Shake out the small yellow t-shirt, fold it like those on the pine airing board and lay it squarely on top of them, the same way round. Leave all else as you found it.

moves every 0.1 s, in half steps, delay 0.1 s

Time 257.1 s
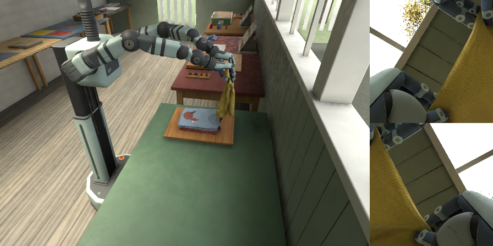C535 R551618506545589490589457514001t514529604i518544606m504543607r489540604e436566502 L557618541545589490422544543002t513473604i518458605m503459607r489461603e463579605

R526530497499500494500 L526532495500500496500
R520536498 L520536496500500496500
R514540497500500496500 L514540499500500496500
R508538497500500496500 L508538499498500496500
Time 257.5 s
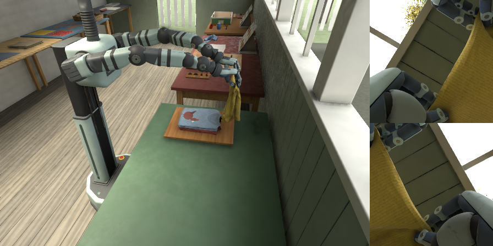C535 R558625505547588489588454514001t514529604i518544606m504543607r489540604e441582502 L563625540547588490423547543002t513473604i518458605m503459607r489461603e464586598

R502532500500500496500 L504532498498500496500
R496516500 L500518500
hold
R488496499
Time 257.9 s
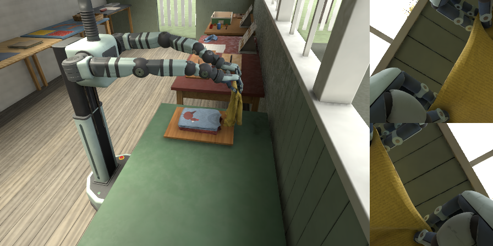C535 R560631505549587489587453514001t514529604i518544606m504543607r489540604e443597503 L565631540549587489424548543002t513473604i518458605m503459607r489461603e464591595

hold
hold
hold
hold
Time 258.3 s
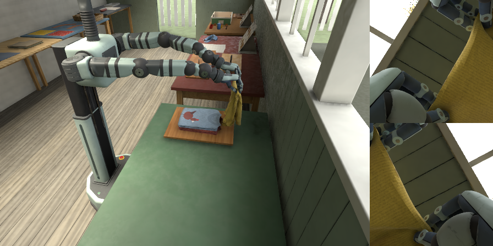C535 R560631505549587489587453514001t514529604i518544606m504543607r489540604e443597503 L565631540549587489424548543002t513473604i518458605m503459607r489461603e464591595

hold
L492498501
hold
L492496501
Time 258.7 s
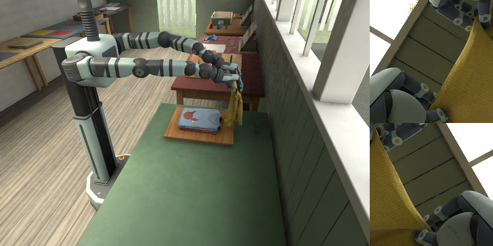C535 R560631505549587489587453514001t514529604i518544606m504543607r489540604e443597503 L565631540549587489424548543002t513473604i518458605m503459607r489461603e464591595

hold
hold
hold
hold
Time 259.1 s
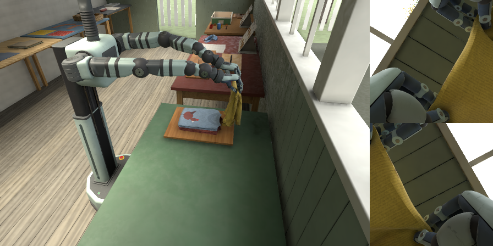C535 R560631505549587489587453514001t514529604i518544606m504543607r489540604e443597503 L565631540549587489424548543002t513473604i518458605m503459607r489461603e464591596

hold
hold
hold
hold
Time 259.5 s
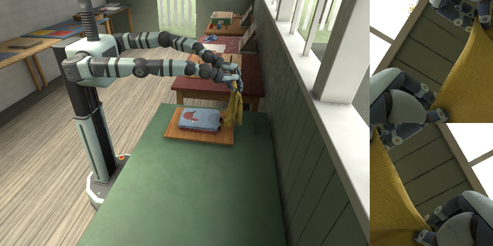C535 R560631505549587489587453514001t514529604i518544606m504543607r489540604e443597503 L565631540549587489424548543002t513473604i518458605m503459607r489461603e464591596

hold
hold
hold
R482502484500502500500 L484498504
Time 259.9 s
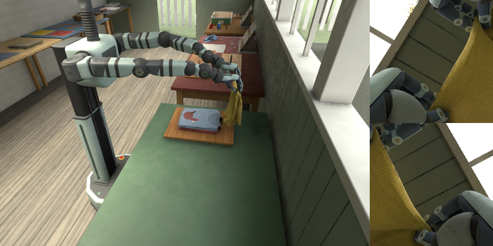C535 R560631505549587489587453514001t514529604i518544606m504543607r489540604e443597503 L565631540549587489424548543002t513473604i518458605m503459607r489461603e464591596

R470502497e493422473 L472500505
R457494512500498498500 L465498508
R452496519 L461500508e502500536
R455502511 L459502508
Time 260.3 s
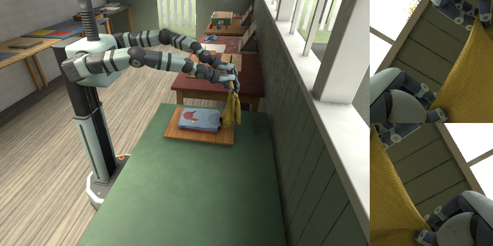C535 R555631506550586489587452515001t514529604i518544606m504543607r489540604e441582498 L560631541549587489424549543002t513473604i518458605m503459607r489461603e464588602

R457508508 L459506508
R456510506 L459506508
R454510505 L456508506
R452510507 L454508507
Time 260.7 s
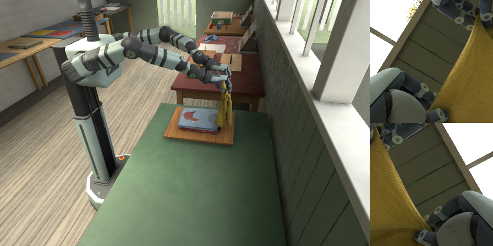C535 R546633508549586489587452515001t514529604i518544606m504543607r489540604e438572494 L551633543549587489424549543002t513473604i518458605m503459607r489461603e464587611

R450512507 L453510509
R452516505 L453514509
R452520505 L452518507500500498500e497512526
R454524505500502498500 L452524507500500496500
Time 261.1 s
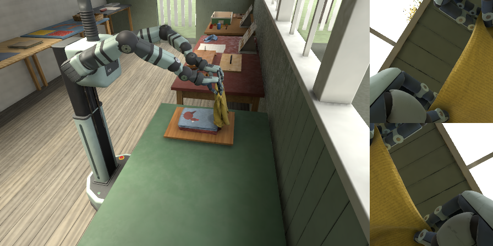C535 R536636509549586489587452515001t514529604i518544606m504543607r489540604e435565492 L542635544549586489424549543002t513473604i518458605m503459607r489461603e463586618

R454528507500502496500 L454530507
R454532507 L454532507500500498500
R454536505500500498500 L454536507500500498500
R454538505500500498500 L454536507498500496500
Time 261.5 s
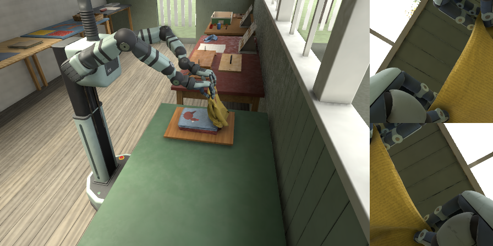C535 R527642511551585488586451515001t514529604i518544606m504543607r489540604e434563491 L532642546551585489425550543002t513473604i518458605m503459607r489461603e462589624

R456540504500500496500 L456538506
R456538504 L456536506500500496500e495520513
R458536506500500496500 L456536506e497522510
R458532506500500496500 L458532506500500496500
